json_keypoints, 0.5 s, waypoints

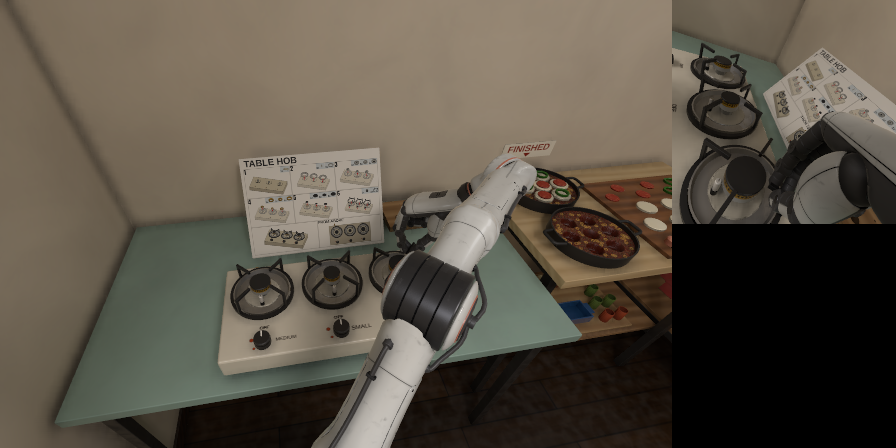R 560 -339 136, -4 16 -99, 66 74 10, 0, tips 22 56 175, 32 78 177, 10 76 177, -14 61 79, -31 60 72. Base. Camera 9 -21 762, 73 -15 -67, -21 -98 0
{"arm": {"points": [565.0, -358.6, 254.1, 553.7, -346.6, 134.8, 566.9, -331.7, 136.7], "thumb": [21.9, 56.3, 175.3], "index": [32.2, 78.2, 177.2], "middle": [9.9, 75.6, 177.1], "ring": [-14.1, 60.8, 79.1], "little": [-31.2, 59.6, 72.4]}, "base": [0.0, 0.0, 0.000]}

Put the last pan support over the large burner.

{"arm": {"points": [564.9, -358.3, 253.0, 551.3, -347.9, 133.5, 568.2, -329.0, 136.0], "thumb": [22.2, 52.7, 175.8], "index": [32.0, 81.5, 177.7], "middle": [9.9, 78.8, 177.7], "ring": [-14.7, 60.6, 79.1], "little": [-30.6, 59.6, 72.5]}, "base": [0.1, -0.1, 0.000]}
